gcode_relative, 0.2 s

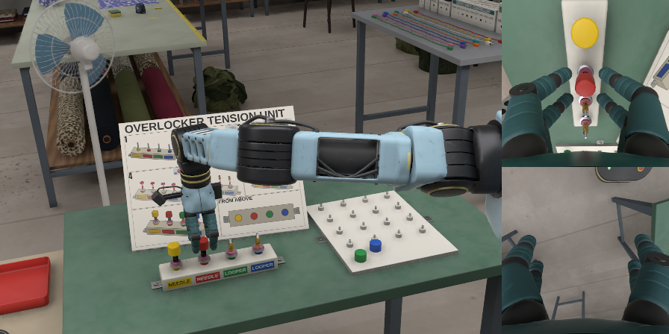R 361 -307 279, 0 0 -100, 0 100 0, 112, tips 19 -66 131, 19 66 131, -19 66 131, -19 -66 131. L 296 659 93, 0 0 -100, 96 27 0, 30, tips 19 23 132, 19 -23 131, -19 -24 131, -19 23 131. Base. Camera -801 492 770, 90 5 -42, 3 -100 -5

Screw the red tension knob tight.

T2 G91 G1 X4.9 Y-4.0 Z0.1 A-0.2 B0.0 C22.6 S30.2
